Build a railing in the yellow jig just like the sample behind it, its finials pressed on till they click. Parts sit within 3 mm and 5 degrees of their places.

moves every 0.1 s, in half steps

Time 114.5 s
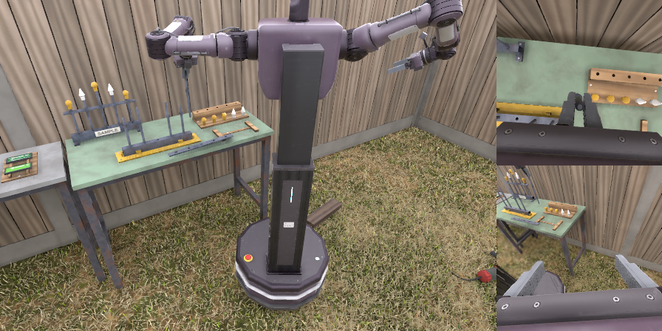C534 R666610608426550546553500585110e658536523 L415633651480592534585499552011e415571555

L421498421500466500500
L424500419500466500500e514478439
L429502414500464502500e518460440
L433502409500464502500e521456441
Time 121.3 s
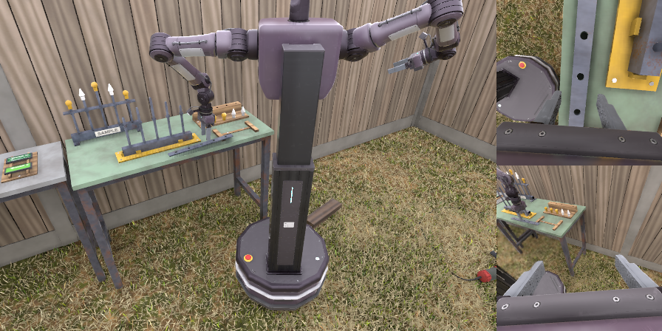C534 R667610608426550546553500585110e658536523 L445698604493600496451500587054e415575566

L498532498
L498534498
L498530500
L498524500
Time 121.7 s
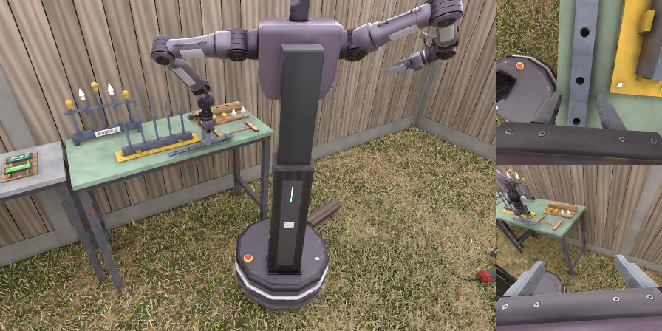C534 R667610608426550546553500585110e658536523 L444705604493600496451500587054e416579569

L500514498
L500502498502500502500
hold
L498498498500500500460
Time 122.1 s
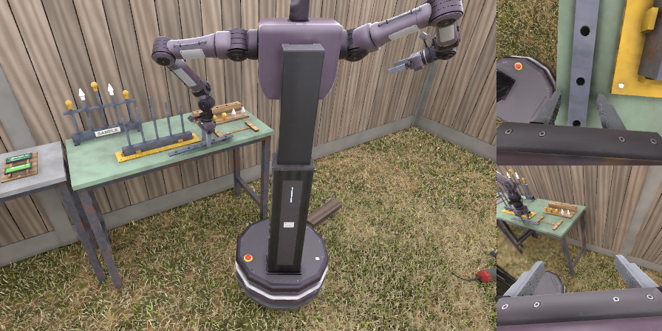C534 R667610608426550546553500585110e658536523 L445706604492600496451499587054e416580570

L498500498500500500460
L500500500500500500460
L500500498
hold
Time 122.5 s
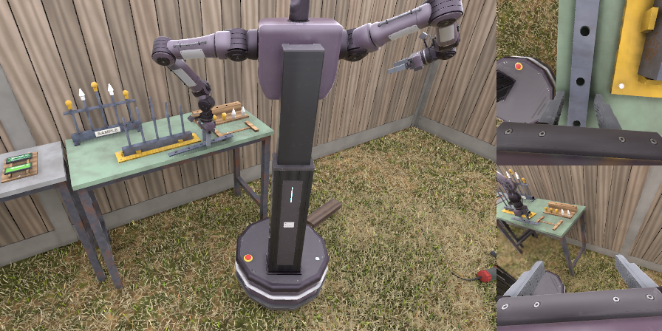C534 R667610608426550546553500585110e658536523 L445706604492600496451500587039e416580570

L500500498500500500460
L500500498500500500468
hold
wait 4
L500480498
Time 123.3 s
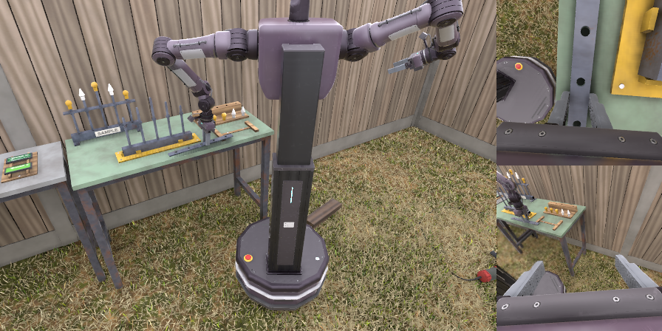C534 R667610608426550546553500585110e658536523 L445706604492600496451500587029e416580570

L498456498
L485434490
L475420478
L459418463e501444419
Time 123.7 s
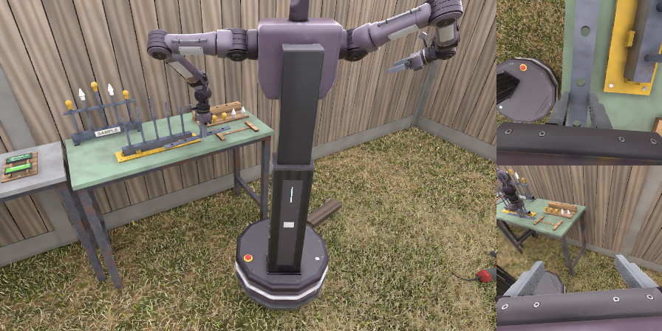C534 R666610609426550546553500585110e658536523 L442693602492600496451500587029e415572561

L448426455
L442430454
L439428460
L438424470
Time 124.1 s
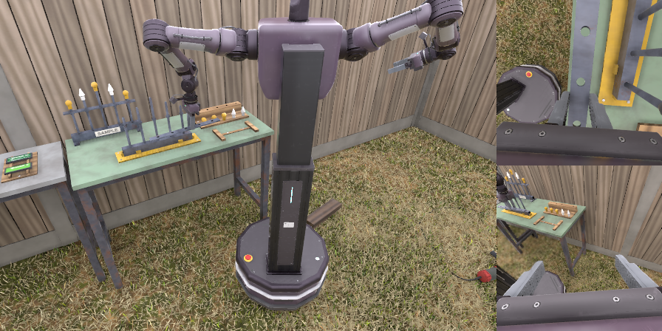C534 R666609608426550546553500585110e658536523 L429677593492600496451500587029e419559542

L438422480
L437420490
L437420500
L438420510e511492481
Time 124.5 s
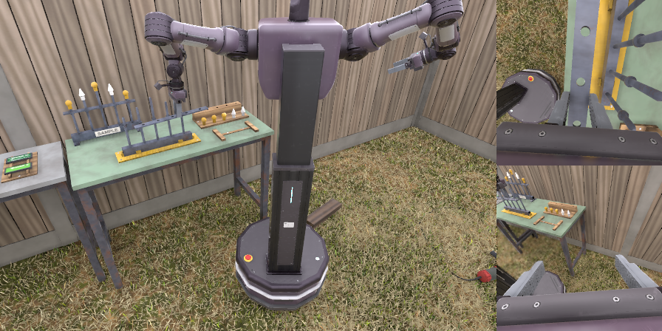C534 R666610608426550546553500585110e658536523 L416660591493600496451500587029e425552531

L437420516e507484497
L438422519e507460517
L438424521497500504500e507444531
L435434528497500506500e501454545
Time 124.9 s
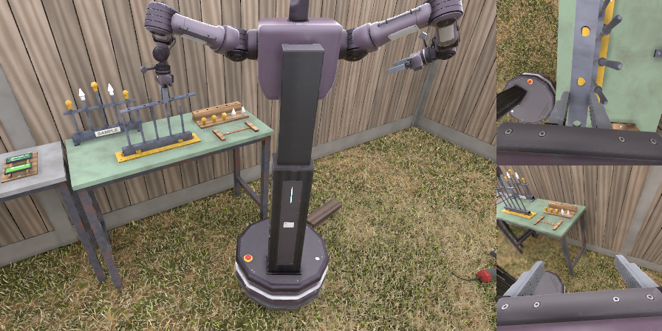C534 R666609608426550546553500585110e658536523 L399641595492600495451500587029e426544533

L436450534497500506500e496466554
L448472532497500506500e491484547
L464488525499500506500
L482494511
